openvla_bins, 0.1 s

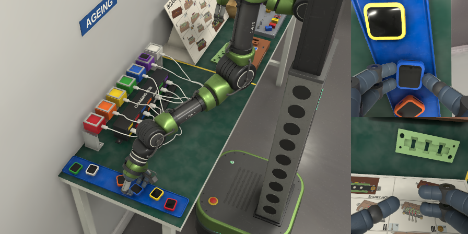R 197 -439 1996, -7 68 73, -28 69 -66, 22, tips 0 -20 130, 12 19 131, -12 19 131. L -134 239 1529, -5 66 75, -66 54 -52, 33, tips 0 25 145, 12 -25 147, -12 -24 147. Base. Camera 1292, 0 -69 -72

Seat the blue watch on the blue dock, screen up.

128 128 128 128 128 128 44 128 128 128 128 128 128 128 128 128 128 126 125 128 128 128 35 128 128 128 128 128 128 128 128 127 128 128 128
